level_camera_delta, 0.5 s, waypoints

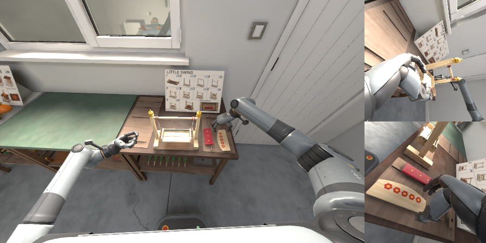R 254 610 484, 17 98 -1, -96 17 20, 65, tips 17 6 123, 27 87 125, 6 88 125, -13 40 66. L -228 515 345, 99 -16 -3, -9 -34 -94, 17, tips 17 -23 107, 26 -69 109, 6 -44 74, -13 -41 66. Base. Camera 1417, 0 74 67, 100 0 0

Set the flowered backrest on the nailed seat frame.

R505525501500499499501t500500500i500500500m500500500r500500500 L500500500500500500501t500501500i500500500m500500500r500500500 B500500500
